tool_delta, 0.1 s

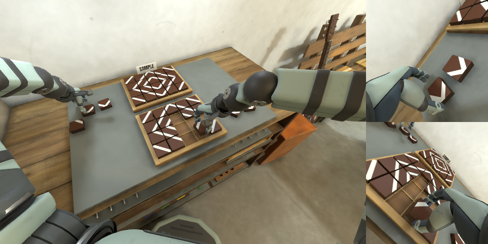R 71 439 329, -5 99 -16, -47 12 88, 45, tips 13 10 105, 20 67 105, 5 67 105, -8 36 47. L -428 470 459, -1 100 0, 42 1 -91, 65, tips 13 0 105, 20 -78 105, 5 -78 105, -9 -34 55. Base. Camera 521, 0 79 62, 100 0 0

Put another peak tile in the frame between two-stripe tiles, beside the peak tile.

R500500500500500500485t501517498i499491499m500492498r500500500 L501501499t500501500i500500500m500500500r500500500
